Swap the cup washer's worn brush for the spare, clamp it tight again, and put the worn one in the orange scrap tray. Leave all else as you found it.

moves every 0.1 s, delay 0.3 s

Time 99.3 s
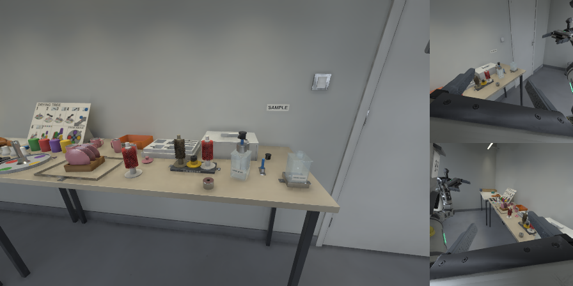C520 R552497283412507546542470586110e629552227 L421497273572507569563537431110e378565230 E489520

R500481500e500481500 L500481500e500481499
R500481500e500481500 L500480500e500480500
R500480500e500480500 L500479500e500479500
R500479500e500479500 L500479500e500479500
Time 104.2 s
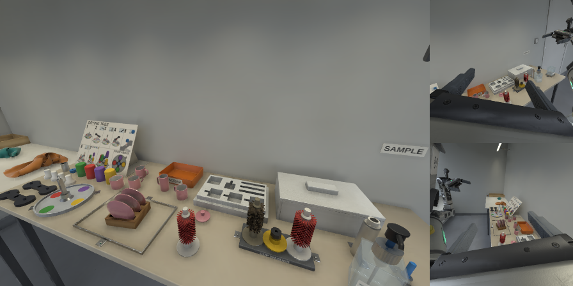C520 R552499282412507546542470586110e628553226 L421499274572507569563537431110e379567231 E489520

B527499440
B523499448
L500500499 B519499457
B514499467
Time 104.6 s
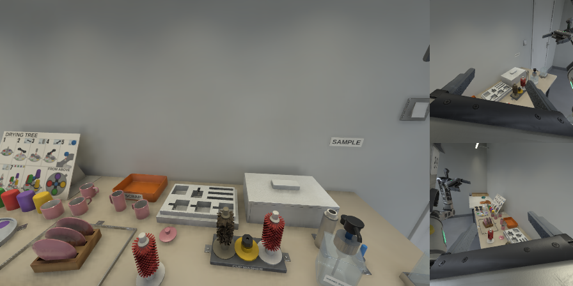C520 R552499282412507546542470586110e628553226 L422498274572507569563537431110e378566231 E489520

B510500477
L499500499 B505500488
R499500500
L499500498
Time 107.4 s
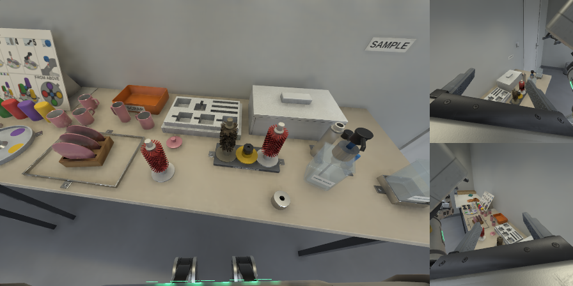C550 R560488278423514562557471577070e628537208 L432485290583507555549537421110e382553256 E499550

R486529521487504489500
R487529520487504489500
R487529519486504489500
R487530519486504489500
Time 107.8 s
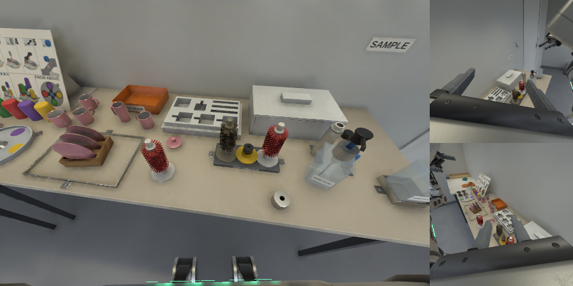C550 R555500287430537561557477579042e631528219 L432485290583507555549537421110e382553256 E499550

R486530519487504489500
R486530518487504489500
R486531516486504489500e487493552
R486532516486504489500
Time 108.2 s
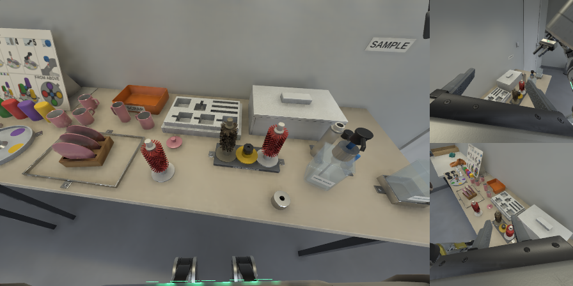C550 R548514296443562554558484580042e631525242 L432485290583507555549537421110e382553256 E499550

R486532515487504489500
R486532515487504489500
R486532514487504489500
R485533514487504489500
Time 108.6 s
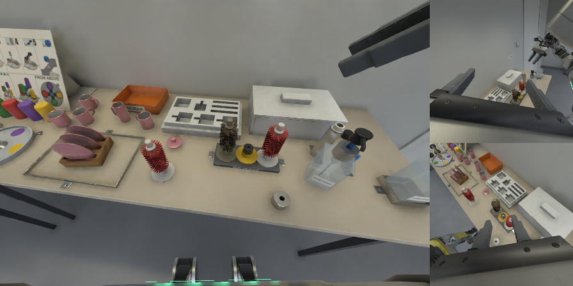C550 R543526302456578544560489579042e624523263 L432485290583507555549537421110e382553256 E499550

R485534513486504489500
R485534512486503489500
R485533512487503489500
R484533512487504489500
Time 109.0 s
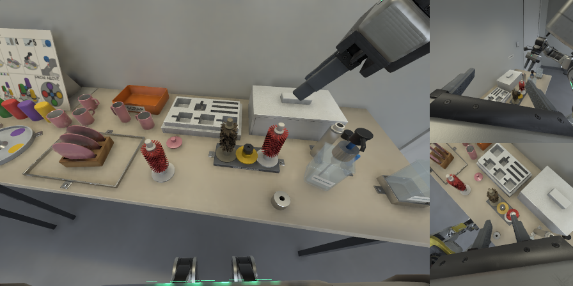C550 R537540308472591530563494577042e613523280 L432485290583507555549537421110e382553256 E499550

R484532512487504489500e471500524
R486529511488503490500e473494519
R490521508492503493500e479494513
R493514505495502495500
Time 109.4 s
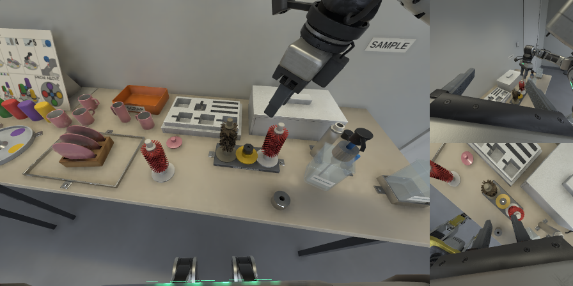C550 R530554313490599511567498574042e600524291 L432485290583507555549537421110e382553256 E499550

R497507503
hold
hold
hold
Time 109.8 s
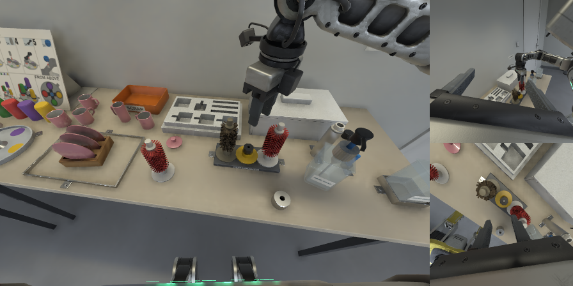C550 R526562316500600500569500572042e593523296 L432485290583507555549537421110e382553256 E499550

hold
Re500493499
Re502485497
Re502477495
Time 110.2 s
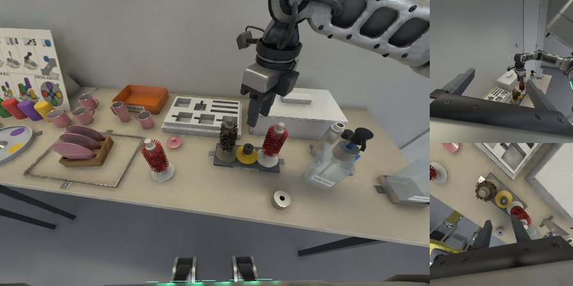C550 R526562316500600500569500572042e593523296 L432485290583507555549537421110e382553256 E499550

Re502476494
Re500476494
Re499480495
hold
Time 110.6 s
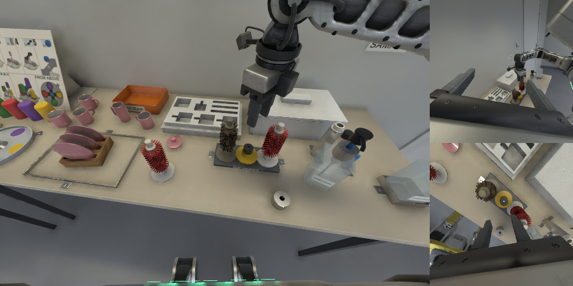C550 R526563316500600501569499572042e594515294 L432485290583507555549537421110e382553256 E499550

hold
hold
R500505501
R500512503
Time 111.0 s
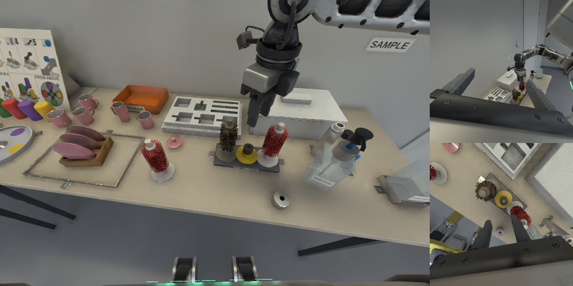C550 R526562316500600501569500572042e594510292 L432485290583507555549537421110e382553256 E499550

R501523506
R501532507
R501539507e500516504
R501542507e499516504
R501541505
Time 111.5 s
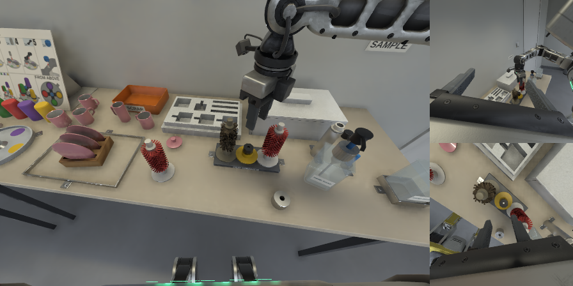C550 R526569318500600500569500572042e594514294 L432485290583507555549537421110e382553256 E499550

R500537502
R500529500500500500500
R500521500
R500515500
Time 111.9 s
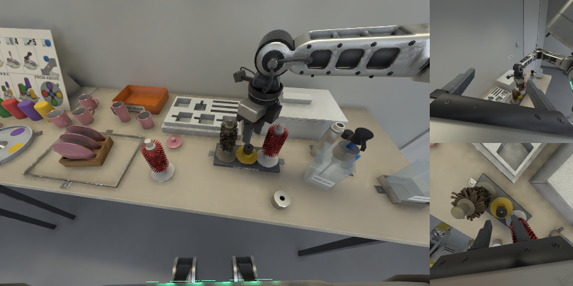C550 R526587320500600500569500572042e593522295 L432485290583507555549537421110e382553256 E499550

R500512500
R500507500
hold
R500501500500500500460
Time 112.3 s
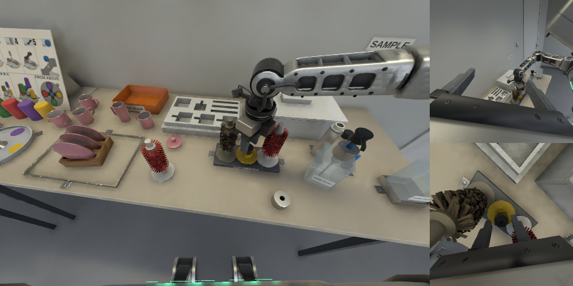C550 R526595320500600500569500572042e593525296 L432485290583507555549537421110e382553256 E499550

R500501500500500500460
R500501500500500500469
hold
hold
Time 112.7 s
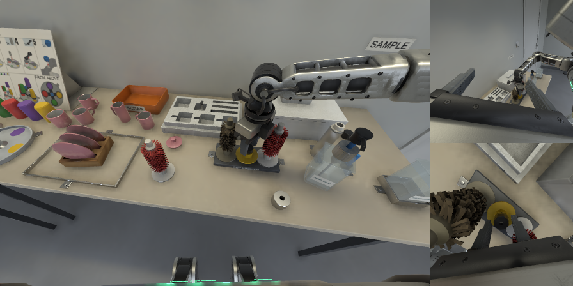C550 R526596320500600500569500572031e592526296 L432485290583507555549537421110e382553256 E499550

hold
R500501500500481501500
R500501500500461500500
R500501500500448500500
R500501500500444500500e500499500
R500501500500444500500
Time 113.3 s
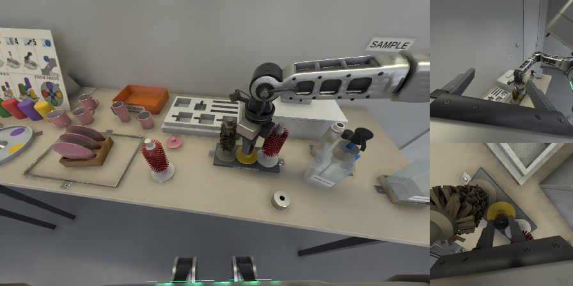C550 R526596320500600501548499588030e593526296 L432485290583507555549537421110e382553257 E499550

R500501500500447500500
R500501500500460500500
R500501500500478500513
R500501500500507500500
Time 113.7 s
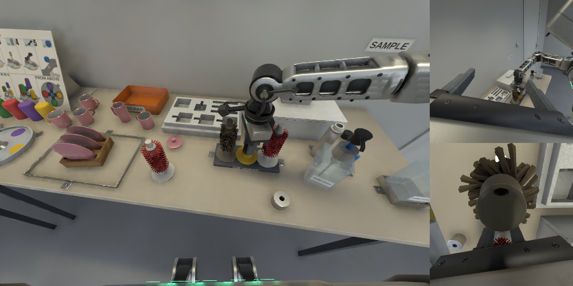C550 R526597320500600500472500596029e593526296 L432485290583507555549537421110e382554257 E499550

R500501500500533500500
R500501499499549500500e500499500
R500501499499555501500
R500501500500555501500
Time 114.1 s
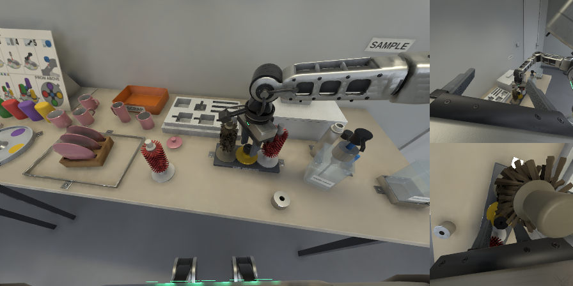C550 R526597321500600500474500597042e593527296 L432485290583507555549537421110e382554256 E499550

R500501500500552500500
R500501499500540500500e500498500
R500501499501523500481
R500501500501493501500
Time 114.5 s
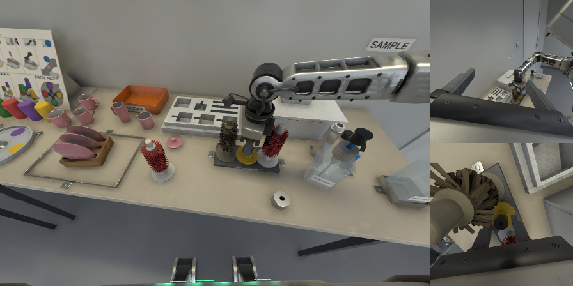C550 R527596321500600500550500587042e593526296 L432485290583507555549537421110e382553256 E499550

R500501500500466500500
R500501500500450500500
R500501500500445500500
R500501500500444500500
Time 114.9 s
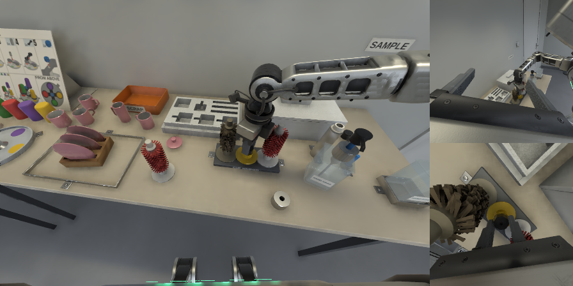C550 R526597320500600500547500588031e592526296 L432485290583507555549537421110e382554257 E499550

R500501500500447500500e500499500
R500501500500459500500
R500501500500477500511
R500501500500506500500
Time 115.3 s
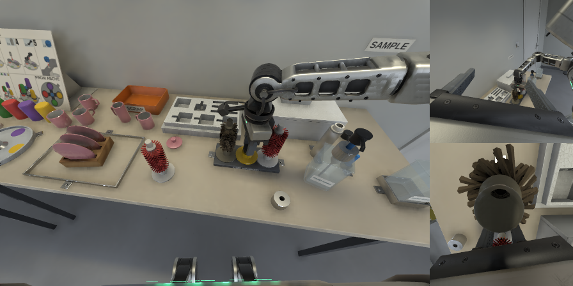C550 R526597320500600500472500596031e593526296 L432485290583507555549537421110e382554256 E499550

R500501500500532500500
R500501500500548501500e499498500
R500501500500554501500
R500501499500555501500
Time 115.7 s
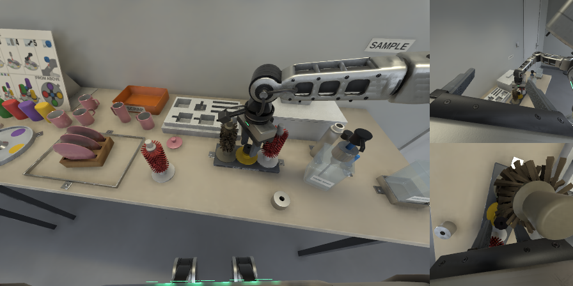C550 R526597320501600500475500597042e592527296 L432486290583507555549537421110e382554256 E499550

R500501500501552500500
R501501500500540500500
R500501500500523501481
R500501500500493501500
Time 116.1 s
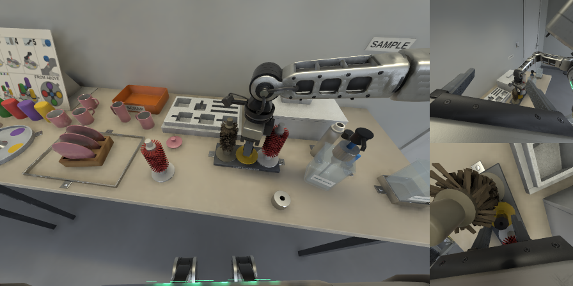C550 R526596320500600500550500587042e592525296 L432485290583507555549537421110e382553256 E499550

R500501500500466500500
R500501500501450500500e500499500
R500501500501445500500
R500501500500444500500
